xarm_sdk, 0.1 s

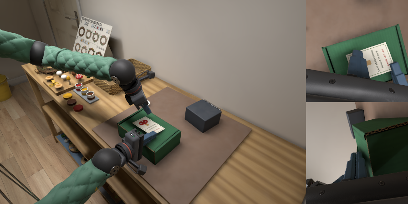R 566 -375 102, 98 -11 -16, -16 2 -99, 0. L 638 -297 136, 33 -25 -91, -60 -80 0, 0. Base. Camera 152 -694 643, 64 49 -59, 60 -80 0
right.set_servo_cartesian([566.2, -375.2, 102.1, -99.1, 0.4, -96.6])
right.set_gripper_position(0)
left.set_servo_cartesian([637.6, -296.8, 136.3, -180.0, -24.5, -36.6])
left.set_gripper_position(0)
base.move(0.0, 0.0, 0.0)

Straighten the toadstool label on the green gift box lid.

right.set_servo_cartesian([566.1, -374.9, 102.2, -99.1, 0.3, -96.6])
left.set_servo_cartesian([634.4, -321.6, 122.9, -180.0, -24.6, -36.6])
